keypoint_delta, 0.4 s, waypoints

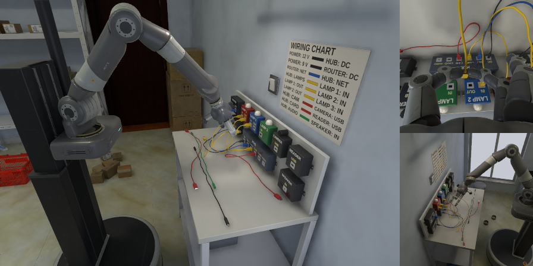R 160 492 992, 47 87 16, -19 -9 98, 8, tips 0 -19 158, 30 95 176, 0 12 160, -30 95 176. Camera 671, 0 45 89, 100 1 0

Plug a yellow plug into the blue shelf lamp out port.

R543501520504494527503494510t500516490i500500500m500477485r500500500
